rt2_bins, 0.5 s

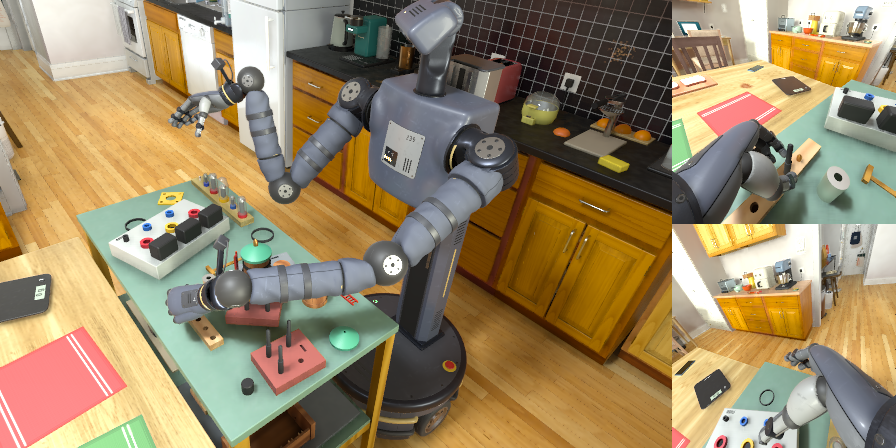R 498 -460 1040, 72 15 -68, 21 -98 0, 96, tips 15 -12 123, 21 106 124, 4 106 125, -13 107 122, -28 104 102. L 686 -67 799, -26 -56 -78, -90 43 0, 13, tips 15 -27 124, 15 -66 125, 6 -43 75, -10 -40 66, -21 -39 60. Base. Camera 912 701 1547, -53 -63 -57, -79 61 6

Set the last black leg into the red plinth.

0 128 128 128 128 128 128 0 128 128 128 128 128 128 128 128 128 128 128 128 128 128 128 128 128 128 128 128 128 247 128 126 128 128 131 128 128 128 128 128 128 128 128 128 128 128 128 128
